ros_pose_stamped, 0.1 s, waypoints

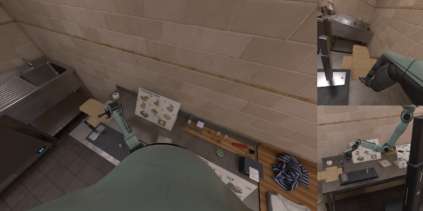R 540 480 185, -11 22 -97, 78 63 5, 0, tips 20 43 149, 23 60 150, 8 54 76, -13 51 67. Base. Head 6 53. Camera 104 8 963, 60 6 -80, 10 -100 0
pose: {position: {x: 0.5400, y: 0.4805, z: 0.1855}, orientation: {x: -0.425, y: -0.897, z: -0.076, w: 0.099}}
gripper: {position: 0.0000}
thumb: {thumb_x: 0.0199, thumb_y: 0.0432, thumb_z: 0.1488}
index: {index_x: 0.0233, index_y: 0.0605, index_z: 0.1498}
middle: {middle_x: 0.0083, middle_y: 0.0543, middle_z: 0.0761}
ring: {ring_x: -0.0134, ring_y: 0.0515, ring_z: 0.0669}
base: {forward: 0.0000, left: 0.0000, turn_left: 0.000}
head: {pan: 0.100, tilt: 0.925}

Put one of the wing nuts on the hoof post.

pose: {position: {x: 0.5251, y: 0.5292, z: 0.1655}, orientation: {x: -0.358, y: -0.928, z: -0.058, w: 0.088}}
gripper: {position: 0.0009}
thumb: {thumb_x: 0.0234, thumb_y: 0.0569, thumb_z: 0.1448}
index: {index_x: 0.0239, index_y: 0.0562, index_z: 0.1476}
middle: {middle_x: 0.0083, middle_y: 0.0544, middle_z: 0.0761}
ring: {ring_x: -0.0133, ring_y: 0.0507, ring_z: 0.0674}
base: {forward: 0.0001, left: 0.0000, turn_left: 0.000}
